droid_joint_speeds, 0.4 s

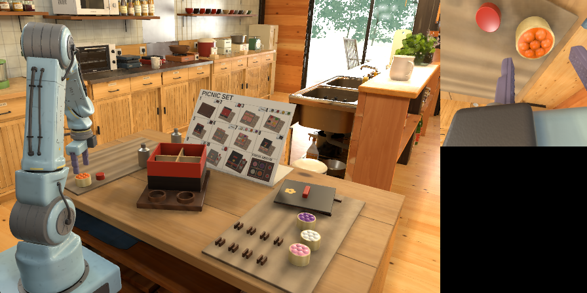R joints -21 13 21 125 -20 50 94, 345 236 80, 0 0 -100, -87 -50 0, 61. Torso joints 402. Base. Camera -310 -752 563, 78 52 -36, 56 -83 2

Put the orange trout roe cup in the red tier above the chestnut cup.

[-0.02, 0.04, -0.01, 0.04, 0.00, -0.09, 0.06, 0.16, 0.000, 0.000, 0.000, 0.000]
